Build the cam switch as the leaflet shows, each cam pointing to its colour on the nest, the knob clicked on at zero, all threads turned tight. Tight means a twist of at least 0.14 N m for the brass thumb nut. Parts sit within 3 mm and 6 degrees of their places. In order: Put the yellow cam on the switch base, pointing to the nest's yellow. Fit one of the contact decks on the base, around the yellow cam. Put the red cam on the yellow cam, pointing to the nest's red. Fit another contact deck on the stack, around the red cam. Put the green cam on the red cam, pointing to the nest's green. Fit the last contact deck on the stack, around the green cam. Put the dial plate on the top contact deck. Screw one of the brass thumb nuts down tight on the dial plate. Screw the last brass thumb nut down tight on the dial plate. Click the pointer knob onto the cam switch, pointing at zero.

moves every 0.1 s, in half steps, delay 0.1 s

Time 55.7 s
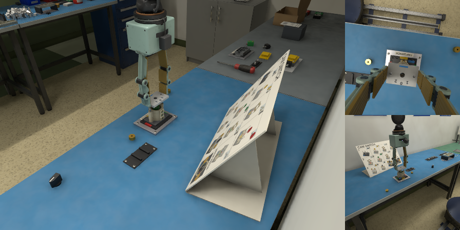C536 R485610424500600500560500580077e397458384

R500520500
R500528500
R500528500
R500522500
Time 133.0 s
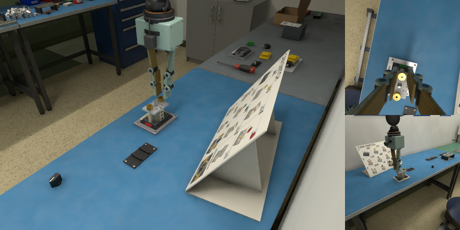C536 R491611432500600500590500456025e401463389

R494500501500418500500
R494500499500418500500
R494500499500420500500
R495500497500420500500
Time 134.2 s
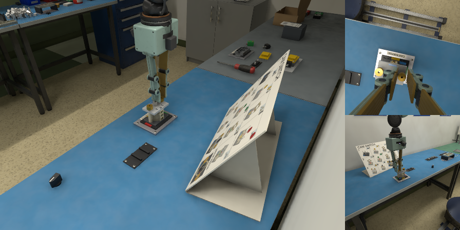C536 R488614431499600500554500584022e401463388

R500500500500506500500
R502500502500536500500
R503500503500566500495
R505500503500580500500
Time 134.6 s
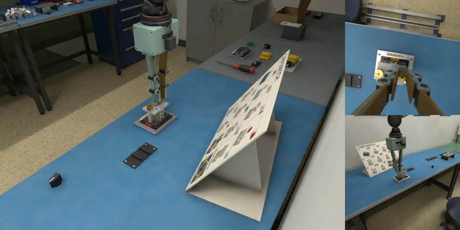C536 R489614431499600500563500577020e401463389

R505500503500582500500
R505500503500580500500
R506500501500580498500
R506500501500580498500
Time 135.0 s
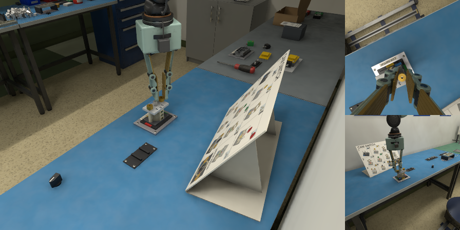C536 R490614432499600500597501526020e402464389

R506500499500580500500
R506500499500580500500
R504500499500580498500
R505500497500582498500
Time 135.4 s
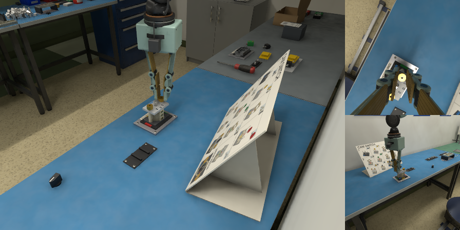C536 R491614432499600500594501465020e402464389

R505500497500582500500
R505500497500580500500
R503500497500580500500
R503500495500580500500
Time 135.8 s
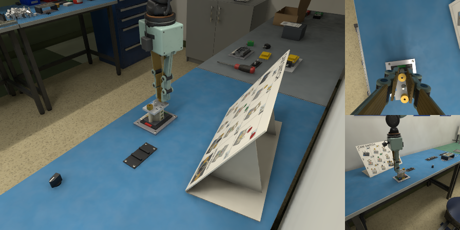C536 R492614431500600500555500416020e402464389

R503500495500580500500
R501500494500580500500
R501502494500580500500
R499502496500580500500
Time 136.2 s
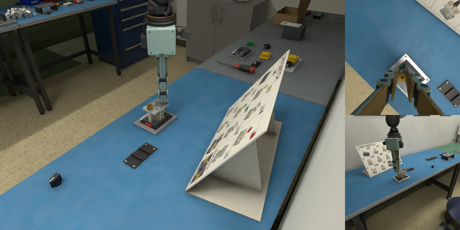C536 R492614430500600500496500400020e403464388

R499502496498580500500
R497502495498574500510
R498502498500546500505
R500500498500516500500
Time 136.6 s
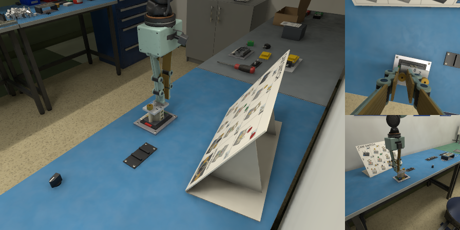C536 R492614429500600500440500420020e402464388

hold
R500498500500494500500
R500492502500464500500
R501484504500434500500
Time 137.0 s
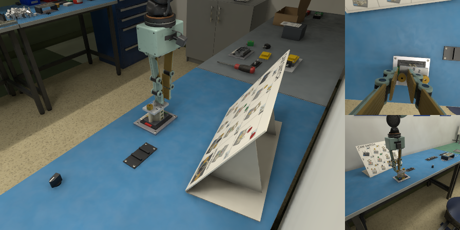C536 R492614429500600500435500424025e402464387

R503486507500420500500
R503494507500418500500
R501500506500420500500
R499500504500420500500
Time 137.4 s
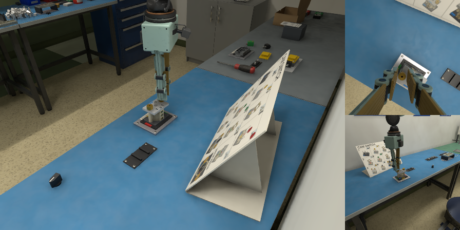C536 R492611430500600500486500401025e402463388

R499500504500418500500
R499500506500420500500
R497500505500420500500
R495500503500420500500
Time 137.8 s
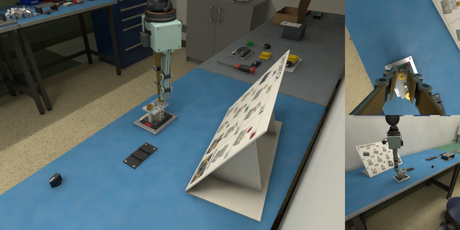C536 R492611431500600500547500412025e402463388

R495500503500420500500
R495500503500420500500
R495500503500420500500
R496500501500420498500
